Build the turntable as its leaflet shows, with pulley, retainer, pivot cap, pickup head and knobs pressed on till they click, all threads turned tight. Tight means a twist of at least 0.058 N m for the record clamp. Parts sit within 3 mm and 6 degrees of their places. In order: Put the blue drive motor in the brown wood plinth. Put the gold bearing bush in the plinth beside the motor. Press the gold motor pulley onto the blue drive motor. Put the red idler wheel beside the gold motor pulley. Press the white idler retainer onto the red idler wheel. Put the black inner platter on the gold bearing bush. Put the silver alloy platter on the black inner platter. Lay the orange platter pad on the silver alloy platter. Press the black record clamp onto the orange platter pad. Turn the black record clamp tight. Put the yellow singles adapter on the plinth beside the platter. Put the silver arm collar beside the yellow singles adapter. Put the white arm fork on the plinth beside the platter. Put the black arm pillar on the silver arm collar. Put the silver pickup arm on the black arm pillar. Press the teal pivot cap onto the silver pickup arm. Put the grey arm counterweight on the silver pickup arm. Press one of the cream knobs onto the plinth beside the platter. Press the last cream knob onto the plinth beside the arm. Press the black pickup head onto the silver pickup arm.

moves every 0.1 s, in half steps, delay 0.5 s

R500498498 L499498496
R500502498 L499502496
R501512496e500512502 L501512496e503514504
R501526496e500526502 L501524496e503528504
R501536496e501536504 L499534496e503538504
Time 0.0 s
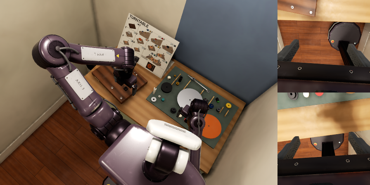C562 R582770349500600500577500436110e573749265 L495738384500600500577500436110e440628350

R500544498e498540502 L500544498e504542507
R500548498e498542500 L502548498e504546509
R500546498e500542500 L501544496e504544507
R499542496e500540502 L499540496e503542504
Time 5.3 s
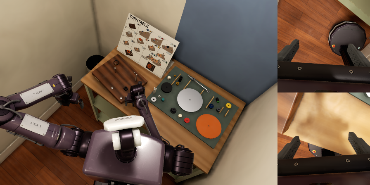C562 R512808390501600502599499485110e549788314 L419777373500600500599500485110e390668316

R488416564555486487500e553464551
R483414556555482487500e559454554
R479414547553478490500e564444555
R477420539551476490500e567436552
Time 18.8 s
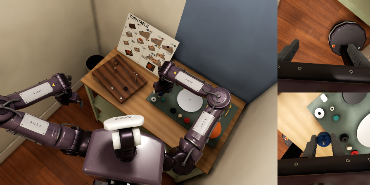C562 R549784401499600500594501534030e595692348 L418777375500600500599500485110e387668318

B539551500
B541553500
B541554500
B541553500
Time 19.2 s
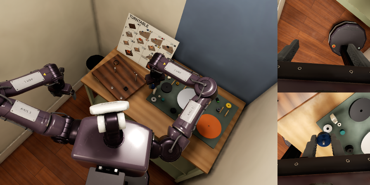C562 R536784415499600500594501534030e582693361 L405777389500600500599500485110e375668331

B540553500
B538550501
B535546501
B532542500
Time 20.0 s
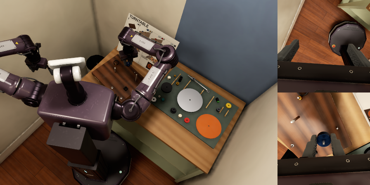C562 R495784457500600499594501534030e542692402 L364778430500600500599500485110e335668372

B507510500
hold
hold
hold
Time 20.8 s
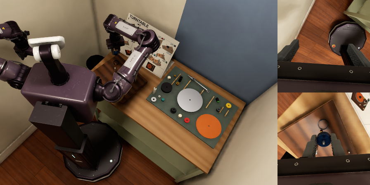C562 R476784476500600499594501534030e523692422 L345778450500600500599500485110e316668391

hold
hold
hold
R498520498
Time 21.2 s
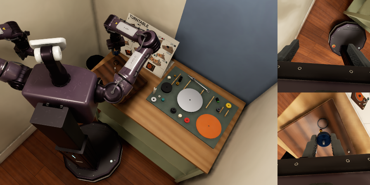C562 R477784476499600500594501534030e523692422 L346777449500600500599500485110e316668391

R496542501
R498558500
R500560498
R499548496
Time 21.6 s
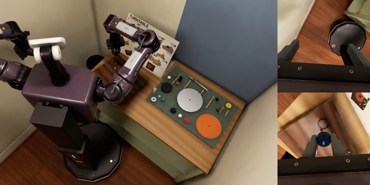C562 R476784476500600500594501534030e523692422 L345777449500600500599500485110e316668391

R502532498
R502516498
hold
hold
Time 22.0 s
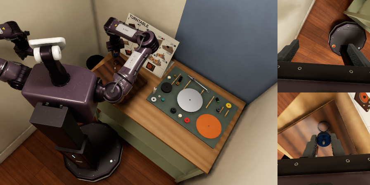C562 R476792476500600499594501534030e522697424 L345777450500600500599500485110e316668391

hold
R503512495495500497500
R503526493489500496500e469510520
R502532491487500494500
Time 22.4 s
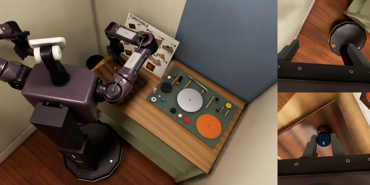C562 R476800476500600500594501534030e522701426 L345777449500600500599500485110e316668391

R501528494489500494500
R501522496
R502514498
R502508500
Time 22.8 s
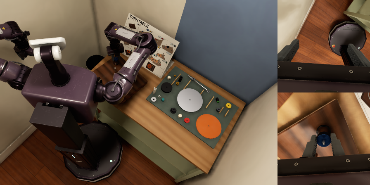C562 R476802476501600497594500534030e521702426 L345777449500600500599500485110e316668391

R500504502
R498502502507500503500
R500500500513500506500
R502502498515500505500
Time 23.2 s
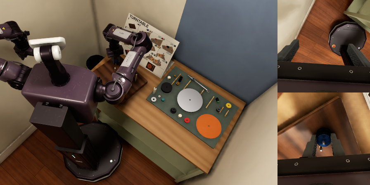C562 R476808475504599490594500534030e515705430 L345778450500600500599500485110e316668391

R503502495511500504500
hold
R501502496
hold
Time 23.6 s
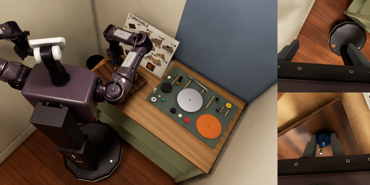C562 R475809476503600493594500534030e515706430 L345777450500600500599500485110e316668391

hold
R502498498
hold
hold
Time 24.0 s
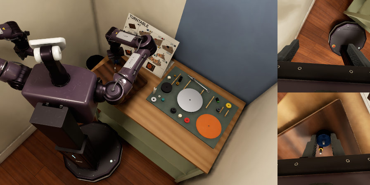C562 R476809476500600500594500534030e521706427 L345777449500600500599500485110e316668391

hold
R502498498500500500511
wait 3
R502498498500500500495
R502478498
R505452495
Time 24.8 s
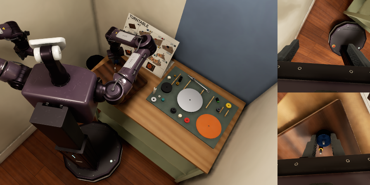C562 R476809476500600500594500534030e520706427 L345777449500600500599500485110e316668391

R532446488
R567454477
R590474470500500502500e561482447
R601492466e560490443
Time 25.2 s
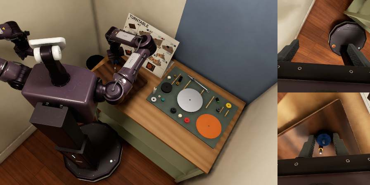C562 R476809476501600499594500534041e520706427 L345777449500600500599500485110e316668391

R605502465e556500444
R603504465e552506443
R601504466e546504442
R601504466
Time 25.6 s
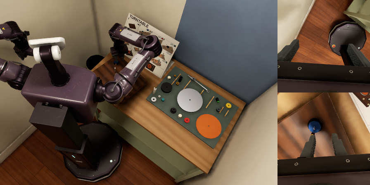C562 R485798473500600500594500535036e527701422 L345778449500600500599500485110e316668391

R601504466
R601504466e536526444
R601504466
R603504465
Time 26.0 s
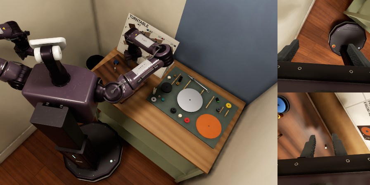C562 R508799465499600500594501535036e540700408 L346777449500600500599500485110e316668391

R604502467
R601504466
R599504466
R599502466
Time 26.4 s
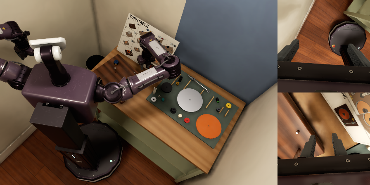C562 R530800458499600500594501535036e550703394 L346777449500600500599500485110e316668391

R599502466
R599504466
R597504467
R592504470
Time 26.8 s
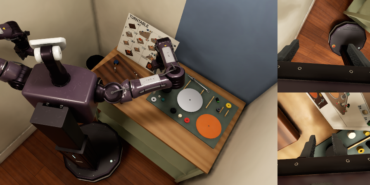C562 R553801451499600500594501535036e555707382 L346777449500600500599500485110e316668391

R571510476
R546514483
R521510492
R506502497
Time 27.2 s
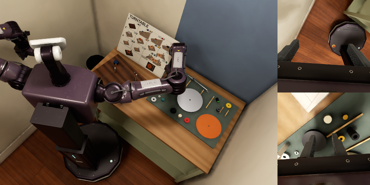C562 R575802444499600500594501535036e556710376 L346777449500600500599500485110e316668391

R498498498
hold
hold
hold
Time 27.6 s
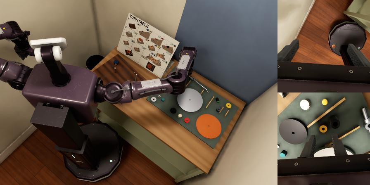C562 R589805439499600500594501534036e556712377 L346777449500600500599500485110e316668391

hold
R494498499
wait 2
R498496498
hold
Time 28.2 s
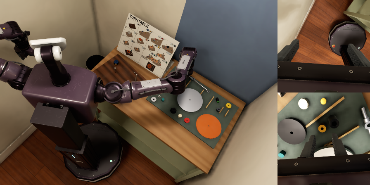C562 R589805439500600500594501535036e556712377 L346777449500600500599500485110e316668391

R498504498e499508506
R497522496500502498500e500518508
R497538494500504498500e500520508
R497546494500506500500
R495544495500506500500
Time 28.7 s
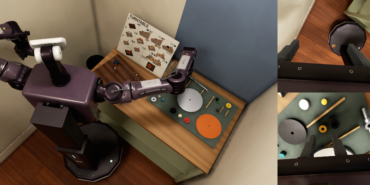C562 R588805439500600500594501535036e556712377 L346777449500600500599500485110e316668391

R495538497
R498526498
R500512498
hold
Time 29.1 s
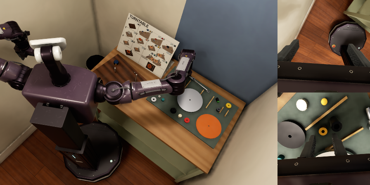C562 R588811439500600499595500533036e556715378 L346777449500600500599500485110e316668391

hold
R498496498502500500475
hold
R498498498
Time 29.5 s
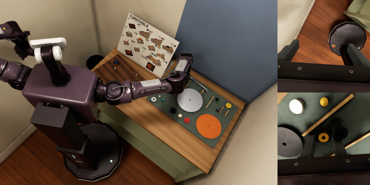C562 R588819439500600499595500531036e556717380 L346777449500600500599500485110e316668391

hold
hold
hold
hold
hold
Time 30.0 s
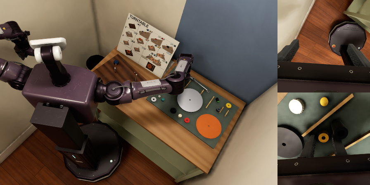C562 R588819439500600500595500531036e556717379 L346777449500600500599500485110e316668391

R498468498
R496436499
R482414500500498500500
R462412501
R432430507498496500500
R408456510498492500500
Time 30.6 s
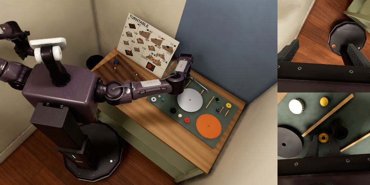C562 R588819439500600500595500531020e556717379 L346777449500600500599500485110e316668391

R396468512500492500500
R392472513500492500500
R394472511500492500500e496484513
R394472511500492502500e494470522
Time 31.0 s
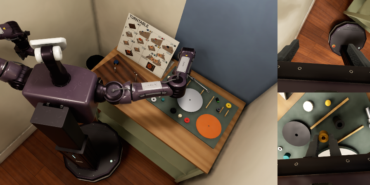C562 R584803439500600500595500532020e557714373 L346777449500600500599500485110e316668391

R394472513500492502500
R394472511498492502500
R394472511498492502500
R394472513500492500500e485464548
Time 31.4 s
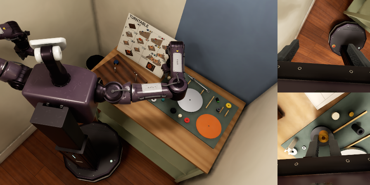C562 R563795442501600500593499537020e557714370 L346777449500600500599500485110e316668392

R394476513500492500500e478454555
R394478513500492502500e474454556
R392488511500490502500
R392498511500490502500
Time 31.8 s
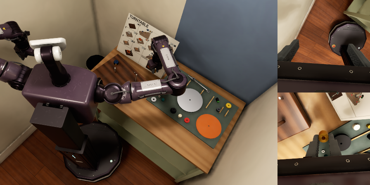C562 R540789445501600500590500543020e556709375 L346777449500600500599500485110e316668391

R392502513500492502500e455470572
R394502513500492502500e445462572
R396500510500492500500e443470570
R404500511500492500500e444484566
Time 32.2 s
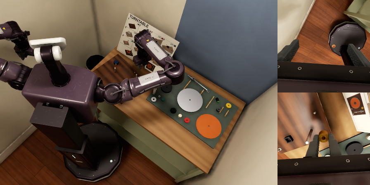C562 R517784448501600500588499548020e552700386 L346777449500600500599500485110e316668391

R424502509500494502500e453494552
R448500504500496502500
R476500501
hold
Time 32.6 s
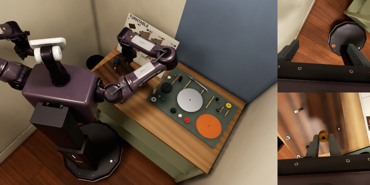C562 R493785451501600499584500554020e542693402 L346777449500600500599500485110e316668391

R504498497
hold
hold
hold
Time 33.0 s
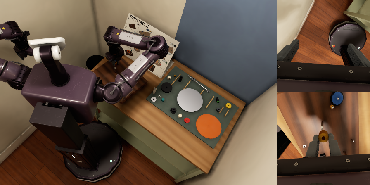C562 R476785454501600499582500558020e532691413 L345778450500600500599500485110e316668391

R504500497
R506500497
hold
hold
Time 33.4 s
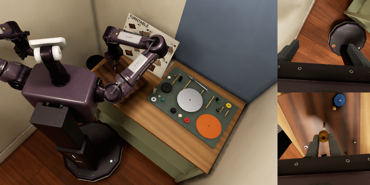C562 R475785454500600499582500558020e532691414 L345777449500600500599500485110e316668391

hold
R504514497502500500500
R505528495
R505532493
R501528496
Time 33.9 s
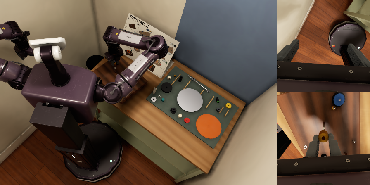C562 R476785454500600499582500558020e532691413 L345777449500600500599500485110e316668391

R500522498
R502514498
R502510498
R502510498
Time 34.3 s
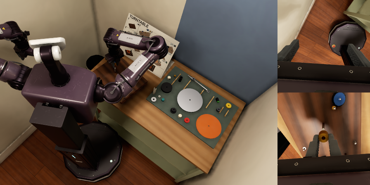C562 R476789453501600500582499558020e532692414 L345777449500600500599500485110e316668391

R502506498
hold
hold
R500522498
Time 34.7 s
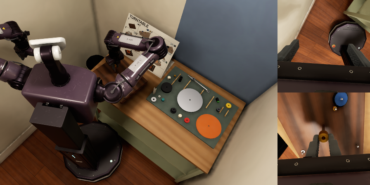C562 R476794453501600500582499558020e532695415 L345777450500600500599500485110e316668391

R500546498e494516513
R502556498
R502552498
R502542498
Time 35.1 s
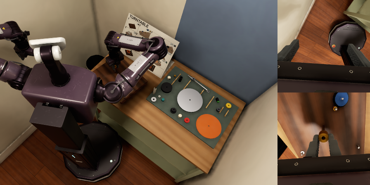C562 R476795453501600500582499558020e532696416 L345777449500600500599500485110e316668391

R502528498
R502512498
hold
hold
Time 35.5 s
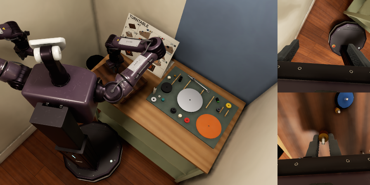C562 R476805453501600500582500558020e531699418 L345777449500600500599500485110e316668391

R502502498500500502511
hold
R502502498500500500500
hold
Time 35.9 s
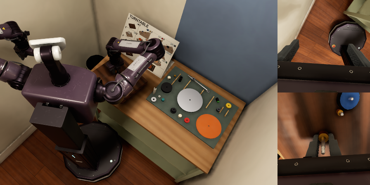C562 R476810453501600500582499558020e530703420 L345777449500600500599500485110e316668391

hold
hold
R502492498
R502470498
R502442498500500500497
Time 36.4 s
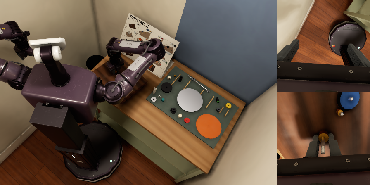C562 R476810453500600500582500558020e531703419 L345777449500600500599500485110e316668391

R504420497e508456478
R513410493500498500500e512452469
R542424488500496500500e530466453
R573450479500494500500e548482435
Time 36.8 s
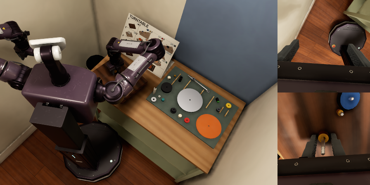C562 R476810453500600500582500558031e531703419 L345777450500600500599500485110e316668391

R595470475500494500500
R599482476500494500500
R602486478498494500500
R600486480498492498500
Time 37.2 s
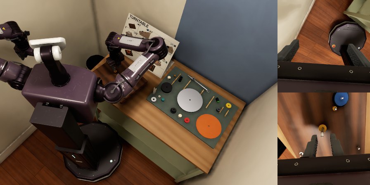C562 R478794453500600501581500558028e533695414 L345777449500600500599500485110e316668391

R599490487500492498500e530518437
R602498490500494498500e524518444
R601510494500494498500e518522458
R598524501500494498500e515524471
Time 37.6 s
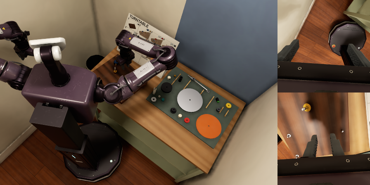C562 R496786449500600501579500562028e545694398 L346777449500600500599500485110e316668391

R595534506500494500500e509520482
R593538508502492500500e504516491
R592538512502492498500e502512502
R592538512502494498500e502520510
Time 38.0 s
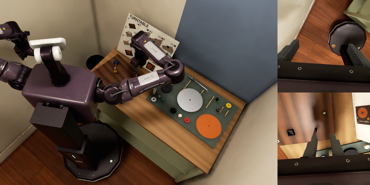C562 R518784446500600500575500566028e553699383 L346777449500600500599500485110e316669391

R591538515500494498500e500518518
R591538517500494498500e497520527
R590536523502494500500e493518538
R588536523502494500500e490516543
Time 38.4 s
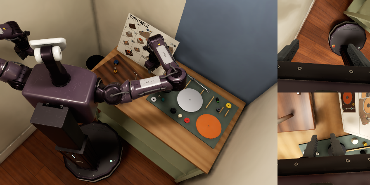C562 R539791447499600500571501570028e555704377 L346777449500600500599500485110e316668391

R582532525502494498500e485522556
R576530524502494498500e481524559
R559524519e480524553
R541516512500498498500e486516543
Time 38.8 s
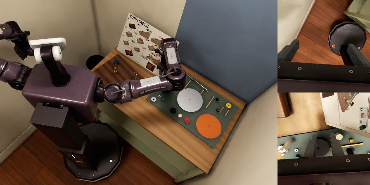C562 R560800450500600500568500573028e555708380 L346777449500600500599500485110e316668391

R519506504
hold
R498496498502500500500
hold
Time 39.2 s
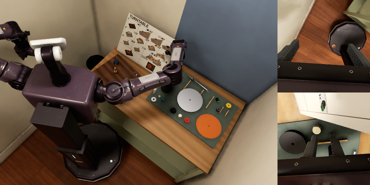C562 R579808456500600500565500576028e552712391 L346777449500600500599500485110e316669391

R497502496
R497520494
R498536492e497528507
R499538494500500500500
